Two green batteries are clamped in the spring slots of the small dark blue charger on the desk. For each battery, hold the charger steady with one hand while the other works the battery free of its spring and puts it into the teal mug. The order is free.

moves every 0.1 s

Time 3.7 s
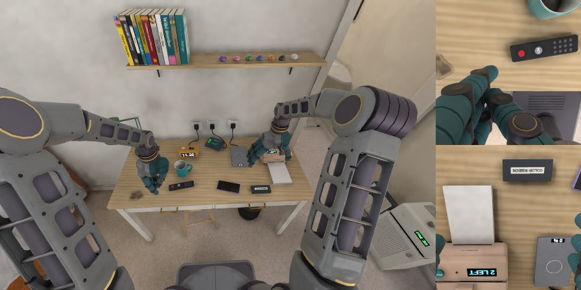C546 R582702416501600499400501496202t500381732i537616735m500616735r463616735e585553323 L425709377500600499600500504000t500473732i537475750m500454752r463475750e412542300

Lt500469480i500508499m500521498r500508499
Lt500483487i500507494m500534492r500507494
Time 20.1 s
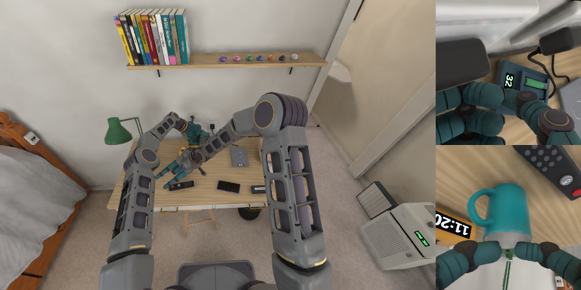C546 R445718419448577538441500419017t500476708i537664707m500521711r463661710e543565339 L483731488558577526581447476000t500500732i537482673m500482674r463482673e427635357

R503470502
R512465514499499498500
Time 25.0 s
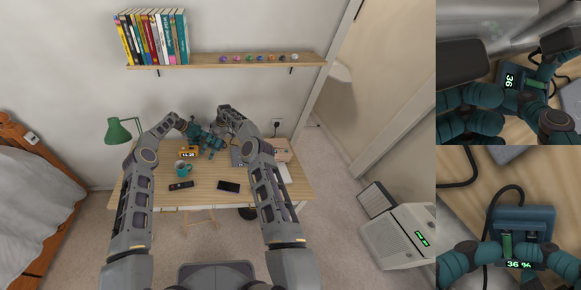C546 R503735489487596523451514414015t500477708i537664706m500520710r463661710e543627363 L483731488558577527581447476000t500500731i537482673m500482674r463482673e426634356

Rt500505500 Lt500497499
Rt500504500m500496501
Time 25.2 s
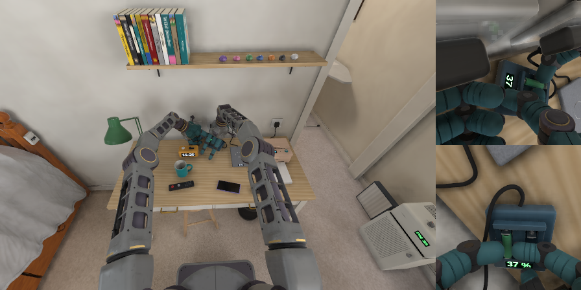C546 R503736489487596523451514414008t500480708i537664706m500516710r463659711e543627363 L483731488558577527581447476000t500500731i537482673m500482674r463482673e426634356

Rt500499500m500496501
Rm500496501
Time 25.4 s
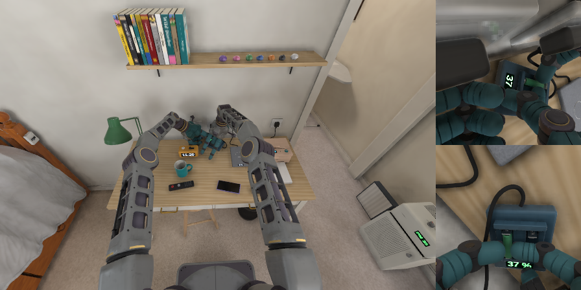C546 R503735489487596523451514414006t500481708i537664706m500515710r463659711e543627363 L483731488558577527581447476000t500500731i537482673m500482674r463482673e426634356

Rt500501499i500499501m500499499
Rt500504498i500494505m500497498r500502498 Lt500497500
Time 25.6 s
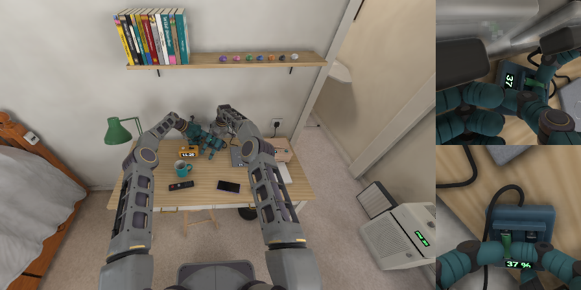C546 R503735489487596523451514414006t500479708i537664706m500514710r463659711e543627363 L483731488558577527581447476000t500500732i537482673m500482674r463482673e426634356

R501499498i500490508r500499501
R501497498i500490508r500498502
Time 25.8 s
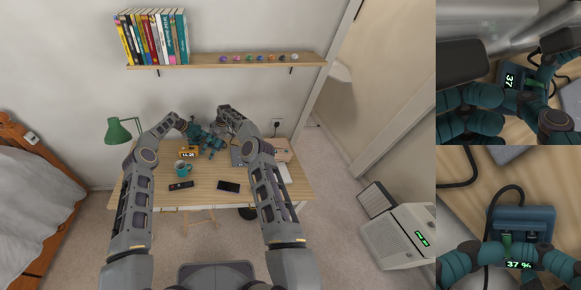C546 R503736489487596523451514414006t500480708i537659711m500514710r463657713e543627363 L483731488558577527581447476000t500500732i537482673m500482674r463482673e426634356

R501494497i500490508m500496498r500497502
R501490497t500504498i500490507m500495497r500496503 Lt500497499
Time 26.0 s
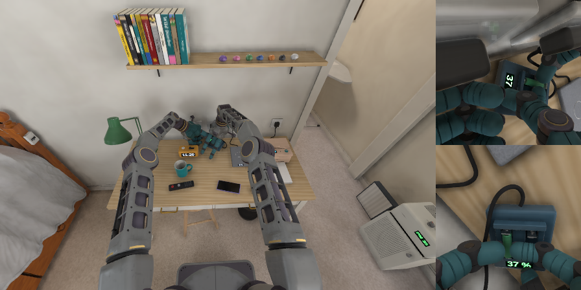C546 R503735489487596523451514414006t500480708i537653715m500514710r463656714e543627363 L483731488558577527581447476000t500500732i537482673m500482674r463482673e426634356

R502485497t500505498i500489507m500494497r500494504
R503480496i500489507m500493497r500490507
